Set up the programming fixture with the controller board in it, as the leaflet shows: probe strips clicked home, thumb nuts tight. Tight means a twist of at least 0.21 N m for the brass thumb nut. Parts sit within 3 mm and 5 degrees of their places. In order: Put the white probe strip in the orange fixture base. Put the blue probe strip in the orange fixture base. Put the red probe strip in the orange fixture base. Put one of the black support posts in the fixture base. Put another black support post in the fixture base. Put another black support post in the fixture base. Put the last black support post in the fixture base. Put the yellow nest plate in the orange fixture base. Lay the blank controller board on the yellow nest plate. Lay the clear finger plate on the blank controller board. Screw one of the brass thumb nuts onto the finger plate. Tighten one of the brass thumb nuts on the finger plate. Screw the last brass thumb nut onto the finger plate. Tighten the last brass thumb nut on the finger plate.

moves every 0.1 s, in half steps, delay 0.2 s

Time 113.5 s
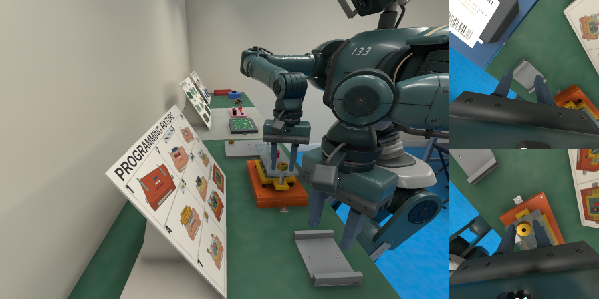C524 R537575381500600500402500518036e524509455 L540570318500600500446500584045e606515281

R500500500500498500500
hold
hold
R500502500500524500464
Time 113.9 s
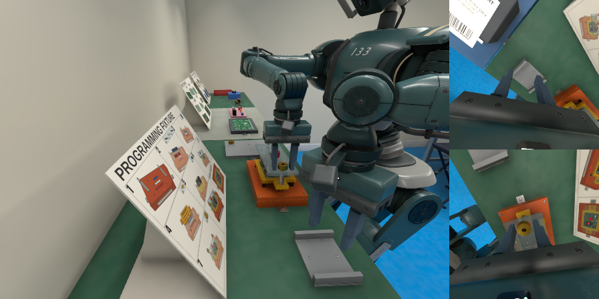C524 R537575381500600499400500503036e524509455 L540570318500600500446500584045e606515281

R500502500500550500500
R500500500501578499500
R499500501501598499500
R500500500500608500500
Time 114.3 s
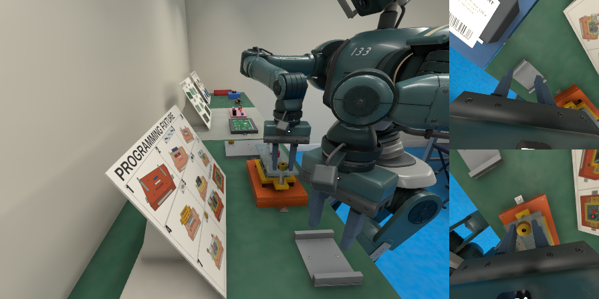C524 R537575381500600499402500521027e524509455 L540570318500600500446500584045e606515281

R500500500500610500500
R500500500501610499500
R500500500501612499500
R500500500500612500500
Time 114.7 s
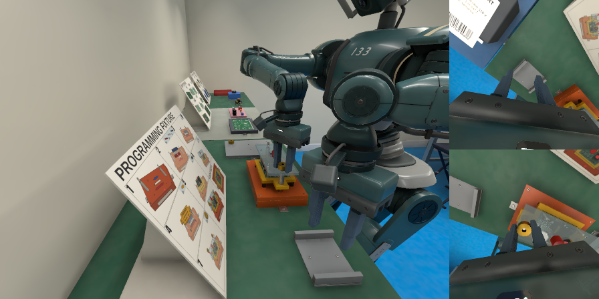C524 R537575381500600500452500588026e524508455 L540570318500600500446500584045e606515281

R500500500500610500500e501486499
R500500500500608500500
R500500500500612500500
R500500500501610499500
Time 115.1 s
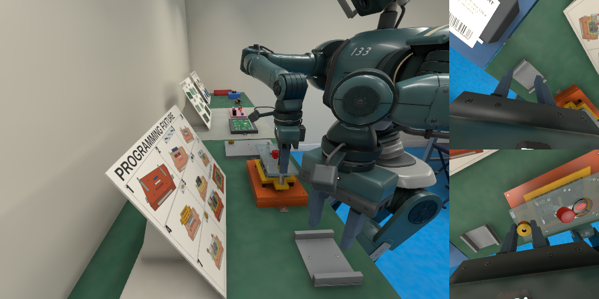C524 R537575381500600500522500597026e524507455 L540570318500600500446500584045e606515281

R500500500501612499500
R500500500500612500500
R499500499500610500500
R499500499501608499500
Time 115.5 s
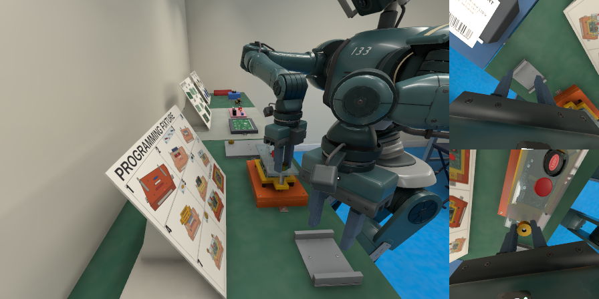C524 R537575381500600500592500540026e525505454 L540570318500600500446500584045e606515281

R499500499500610500500
R499500499500610500500
R499500499500610500500
R500500500500608500500
